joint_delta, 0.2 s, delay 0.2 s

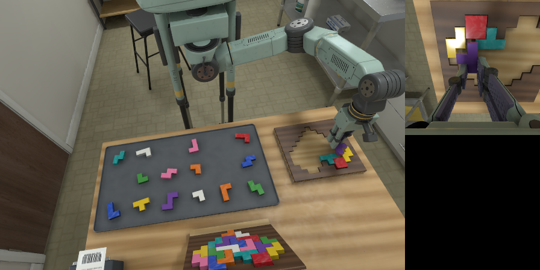R joints -88 103 80 85 78 101 1, 624 385 60, 0 0 -100, -2 -100 0, 16. Torso joints 588. Base. Camera 942 -56 704, -56 0 -83, 14 98 -10

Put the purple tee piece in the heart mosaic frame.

R499498502503503496500493 B500500500
